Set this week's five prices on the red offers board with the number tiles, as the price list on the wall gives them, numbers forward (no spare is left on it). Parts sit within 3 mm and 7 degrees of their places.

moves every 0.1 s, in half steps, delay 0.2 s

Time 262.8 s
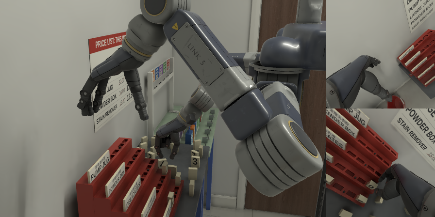C517 R501618510498600501401498516011t515528625i516565625m507543568r490541561l479540555e548551578 L474549410500600500592500462096t515512623i521394624m504394625r487393622l472396602e539549358

R561486596500452489500r500500502e636430570
R555496583500454489500m500500502r500500502l501500502e612420537
R547500575502458490500m499500502r500500502e599436523
R545500576501460492500e598480518
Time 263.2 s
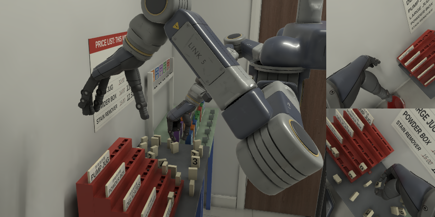C517 R513611529506600501402506482010t515528625i516565625m507542572r490541563l478540557e574536596 L475548411500600500592500462096t515512623i521394624m504394625r487393622l472396602e539549358

R545500576503460493500m500501502r500499501l500500501e590500512
R547504575503460493500m500501501r500499501e579510508
R547520571503462493500i499500500m500501501
R544540563503468493500r500500501
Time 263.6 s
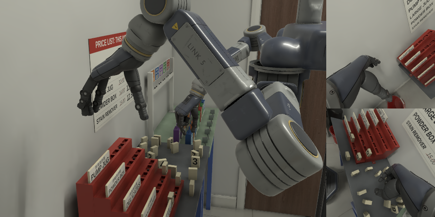C517 R523611547511599506412513454011t515528625i516565625m506543574r490541565l479540559e596528600 L474549410500600500592500462096t515512623i521394624m504394625r487393622l472396602e539549358

R528566542504478495500
R513582520503488499500e492548503
R507568505
R504544500
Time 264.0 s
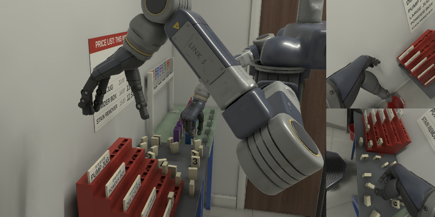C517 R530625559513599510424517438011t515528625i515565625m506543574r490540566l479540559e606539601 L475548410500600500592500462096t515512623i521394624m504394625r487393622l472396602e539549358

R503520499
hold
hold
hold
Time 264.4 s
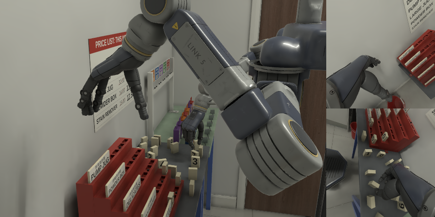C517 R531631559513599511424517437011t515528625i515565625m506543574r490540566l479540559e606543602 L474548410500600500592500462096t515512623i521394624m504394625r487393622l472396602e539549358

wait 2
R500508500
R498516499
R499524497
R500530500
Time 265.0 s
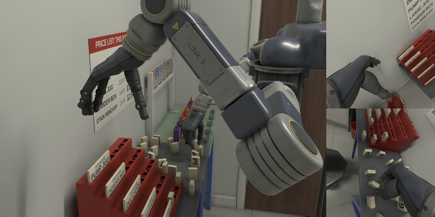C517 R531632559513599511424517437011t515528625i515565625m506543574r490540566l479540559e605543602 L474548410500600500592500462096t515512623i521394624m504394625r487393622l472396602e539549358

R503528499
R503522499t500506499i501496500
R502516501t500507499i501495500
R502510501i501495500e492504499
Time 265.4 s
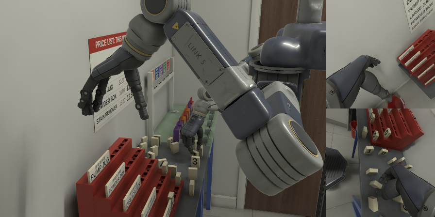C517 R530638559513599511424517437011t515528625i515565625m506543574r490540566l479540559e604548602 L474548410500600500592500462096t515512623i521394624m504394625r487393622l472396602e539549358

Rt500504500i500495500e489494500
Rt500501499i500498499
Rt501505498i501494498m500500498r500500498l500500499
R502496501t501507498i501494498m500500497r500500497l501500497
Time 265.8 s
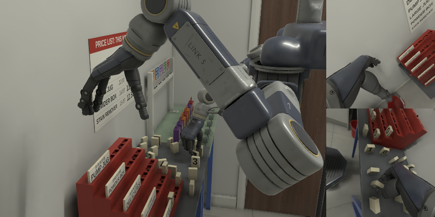C517 R530640559513599511424517437004t515533624i516561626m506543574r490540566l479540559e603548602 L474548410500600500592500462096t515512623i521394624m504394625r487393622l472396602e539549358

R503486499i501494498
R501470496500496500500m500500497r500500497
R500446485498484499500m500500497r500500497l500500498
R494426467498470499500m500500497l500500498
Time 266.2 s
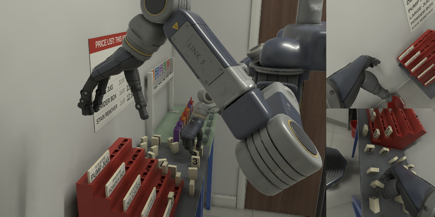C517 R530638558513599511424517437002t515534624i516560625m506544571r490540563l479540557e603546602 L474548410500600500592500462096t515512623i521394624m504394625r487393622l472396602e539549358

R485428440496448499500m500500497r500500497l500500498
R477442413494426498500m500500497l500501498e418504495
R469464395494414498500e380518482
R464486386495410496500m500500497r500501498l500501498e358524467
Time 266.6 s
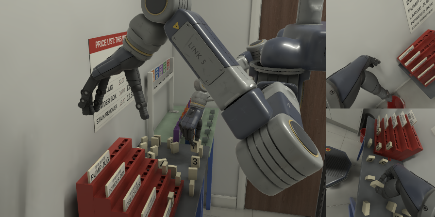C517 R528625551511599512441516421002t515534624i516560625m506544568r490540561l479540555e599544602 L475548410500600500592500462096t515512623i521394624m504394625r487393622l472396602e539549358

R464498382494408493500e343532441
R464498380494406493500e343532418
R465498383495406496500m500501499r499501499e351520395
R467500383498408495500e362516371
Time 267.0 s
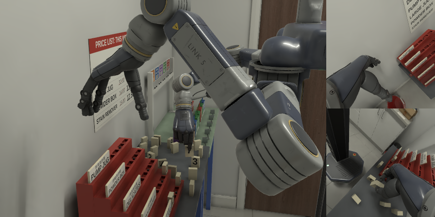C517 R520621527505599514505513401003t515534624i516560625m506544565r490541558l478541552e570548594 L474549410500600500592500462096t515512623i521394624m504394625r487393622l472396602e539549358

R467498383500408496500e377510349
R469500384500408496500e398502332
R472504398500416496500e425500332
R478510420501430496500
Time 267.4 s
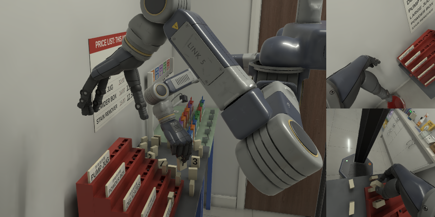C517 R511621497500599514576509435003t515535624i516560625m506545564r490542557l478541552e534552556 L474549410500600500592500462096t515512623i521394624m504394625r487393622l472396602e539549358

R486530449503452499500
R493548474502474501500
R499546491499488502500
R503534499
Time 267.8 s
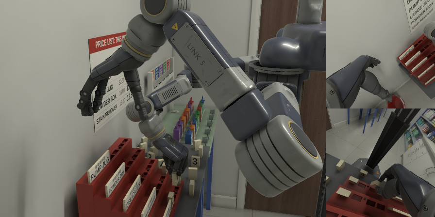C517 R506626482496599514597507476003t515535624i516560625m506545564r490542557l478541552e529555532 L474549410500600500592500462096t515512623i521394624m504394625r487393622l472396602e539548358

R502516501
hold
hold
R504498501
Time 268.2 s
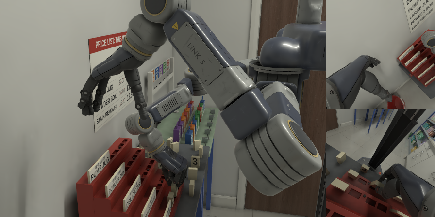C517 R506632481496599514597507479003t515535624i516560625m506545564r490542557l478541552e529558530 L474548410500600500592500461096t515512623i521394624m504394625r487393622l472396602e539548358

hold
hold
hold
hold
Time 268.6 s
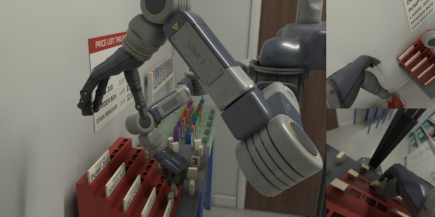C517 R506632481495599514597508479003t515535624i516560625m506545564r490542557l478541552e529558530 L474549410500600500592500462096t515512623i521394624m504394625r487393622l472396602e539548358

R502500501
R501502498501500503500
R499504497501502507500
R500506500
R501506503501500503500
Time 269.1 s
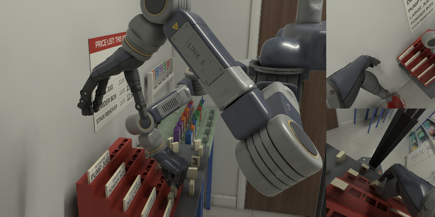C517 R505633480493599514597510478003t515535624i516560625m506545564r490542557l478541552e529558530 L474549410500600500592500462096t515512623i521394624m504394625r487393622l472396602e539548358

R502508501
R503508499
R503506499
R503502497498500499500
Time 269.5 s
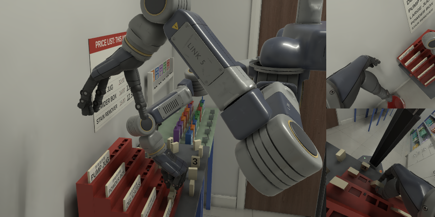C517 R505634480492599515597511478003t515535624i516560625m506545564r490542557l478541552e529559530 L474549410500600500592500462096t515512623i521394624m504394625r487393622l472396602e539548358

R504502501490500503500e500496515
R504504510483500504500
R504506512483500504500
R505508509488500502500
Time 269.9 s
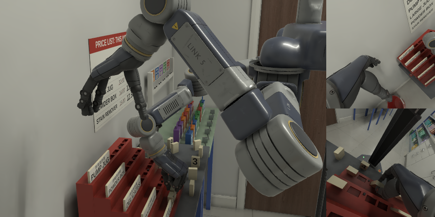C517 R505635481491599508597511477003t515535624i516560625m506545564r490542557l478541552e530559534 L474549410500600500592500461096t515512623i521394624m504394625r487393622l472396602e539548358

R503506503495500502500
R502502501
hold
hold
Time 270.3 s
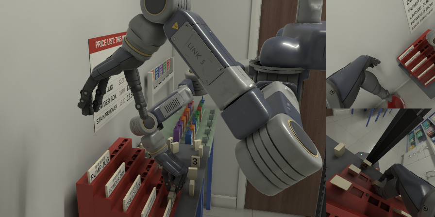C517 R505637481489599503597511477003t515535624i516560625m506545564r490542557l478541552e530560537 L474548410500600500592500461096t515512623i521394624m504394625r487393622l472396602e539548358

hold
R504500501t500503499i500497499
R504502501t500501500i500499500
R502500501t500499500i500501500
R502498501t500497500i500503500
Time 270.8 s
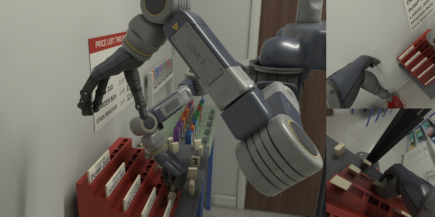C517 R505637481489599503597511477003t515534624i516560625m506545564r490542557l478541552e530560537 L474549410500600500592500462096t515512623i521394624m504394625r487393622l472396602e539548358

Rt500497500i500503500
R504494501
R504482501t500498500m500500502r500500502l500499502
R502472505t500498500i499501500m500499506r500500504l500499504
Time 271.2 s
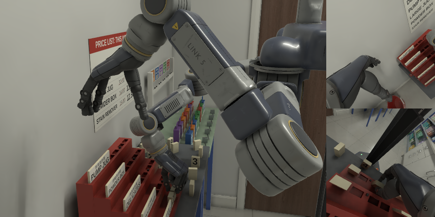C517 R505637481489599503597511477008t515531624i516563625m506545564r490542557l478541552e530560537 L474549410500600500592500462096t515512623i521394624m504394625r487393622l472396602e539548358

R508462518500504500500m500500505r500499503l500499503
R515460538501506498500m500500503r501497504e507476548
R522472569499512497500m500500502r500498504l501500502e517478576
R530490596499516497500m500500502r500499503e532492597
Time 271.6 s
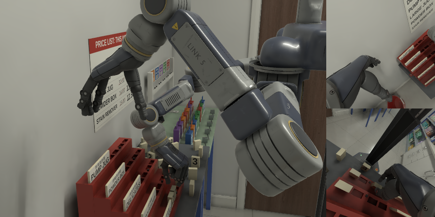C517 R506630484490599503596511475010t515530624i515564625m507544569r490541561l478540555e530558541 L474549410500600500592500462096t515512623i521394624m504394625r487393622l472396602e539548358

R536498614499522497500e550500611
R539500622499528497500m500500502r500501501l500500502e563500612
R539500623498532495500m500500502r500501501e574500605
R538498625498534495500m500500502r500501501e582500596
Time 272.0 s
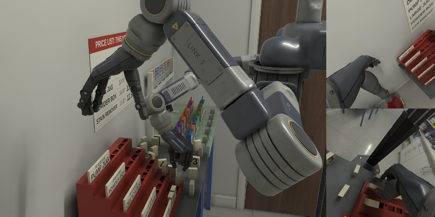C517 R512628506491600504592509461010t515529624i515565625m507544571r490539564l479540557e538555562 L474548410500600500592500461096t515512623i521394624m504394625r487393622l472396602e539548358

R538498625498536495500m500500502r500500501e589498585
R538500625497536497500r500500501l500499501e595496575
R540500626497536497500m499500502e596496562
R540500626498536495500e592492550
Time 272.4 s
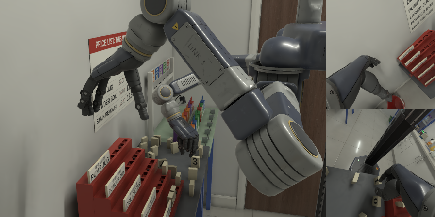C517 R521628537496600503576505436010t515529624i515564625m507544573r490540566l478540559e562554589 L474548410500600500592500462096t515512623i521394624m504394625r487393622l472396602e539549358

R538500625497534497500e584492538
R538498625499530497500l501500500
R537498623499526497500
R535500616499522497500e551496512
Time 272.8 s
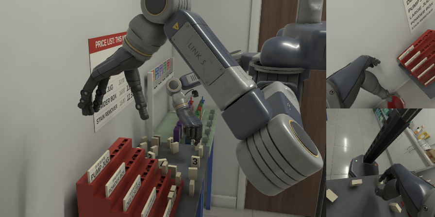C517 R530628565499600501557502418010t515529624i515565625m506544575r490540566l478539560e582553598 L474548410500600500592500462096t515512623i521394624m504394625r487393622l472396602e539549358

R529500594498518499500e534494507
R522502567500512500500e520496504
R515510538501506498500
R507516516
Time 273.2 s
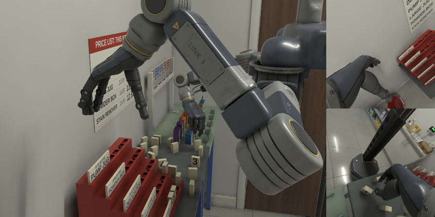C517 R535628585500600499546500411010t515529624i515565625m506544575r490540566l479539560e590553600 L474548410500600500592500462096t515512623i521394624m504394625r487393622l472396602e539549358

R501510503
hold
hold
R503500499
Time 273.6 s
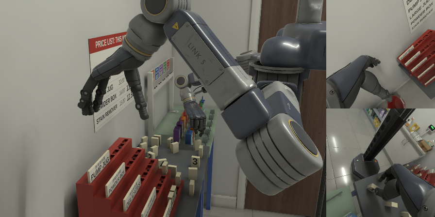C517 R536631588501600500545499410010t515529624i515565625m506544575r490540566l479539560e590554600 L474548410500600500592500462096t515512623i521394624m504394625r487393622l472396602e539549358

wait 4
R501498498
hold
R501498498
hold
hold
R500508500
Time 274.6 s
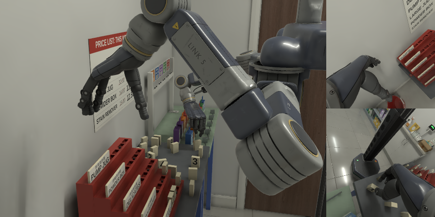C517 R536630588501600500545500411010t515529624i515565625m506544575r490540566l479539560e590554600 L474548410500600500592500462096t515512623i521394624m504394625r487393622l472396602e539549358

R498518499
R499526497
R501530498
R503528499
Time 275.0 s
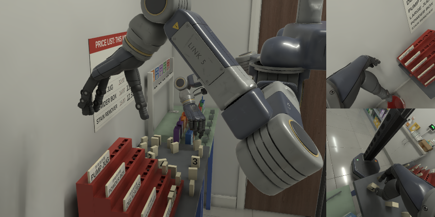C517 R536634588501600500545500410010t515529624i515565625m506544575r490540566l479539560e589556599 L474548410500600500592500462096t515512623i521394624m504394625r487393622l472396602e539549358

R502522501t500504500i500496500
R502516501i500495500
R503510499t500504500i501495500
Rt500504500i501495500
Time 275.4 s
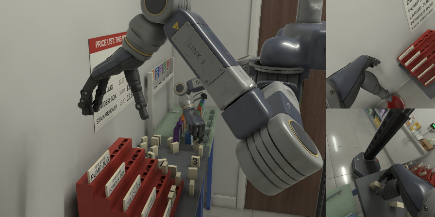C517 R536639588501600500545499411008t515531624i515563626m506544575r490540566l479539560e588559599 L474548410500600500592500462096t515512623i521394624m504394625r487393622l472396602e539549358

Rt500499500i501495500
R502498501t500503499i500496499m500500499r500500499
R501494498500502500500t501507498i501493497m501500497r500500497l500500498
R494482487502508501500i501495498e503486503
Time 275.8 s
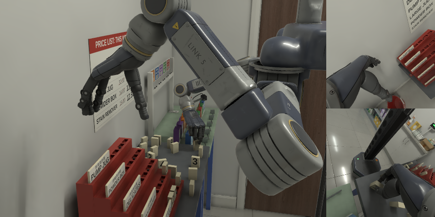C517 R536640588501600500545500411004t515532624i516558626m506544575r490540566l479539560e588560598 L474548410500600500592500462096t515512623i521394624m504394625r487393622l472396602e539549358

R484466470506514502500t501509498i501494498m500500497r500500497l501500497e506474507
R469440444510526502500m500500497r500500497e508468507
R453414419512540503500i501493498m500500497r500500497l501501497e510454508
R442402399516556502500m500500497r500500497e498446506
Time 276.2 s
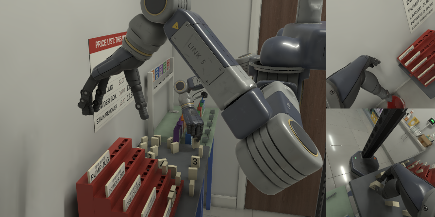C517 R533635583500600503537503407003t515534624i516558625m506544571r490540563l479539557e589557599 L474548411500600500592500462096t515512623i521394624m504394625r487393622l472396602e539549358

R433402389518566499500e474434500
R428404385517572496500i501492498m500500497r500501498l500500498e448428490
R426412384516576493500e435424480
R425434386509578495500e423422467
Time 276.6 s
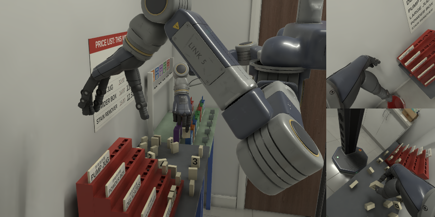C517 R517611558506598517488517402003t515534624i516559626m506544568r490540560l479540554e585540599 L475548410500600500592500462096t515512623i521394624m504394625r487393622l472396602e539549358

R425460386504578495500m500500498r500501499l500501499e417432456
R426480388499576497500e414446446
R427492391496576500500e417452439
R432498397491574505500r499501499e423452430
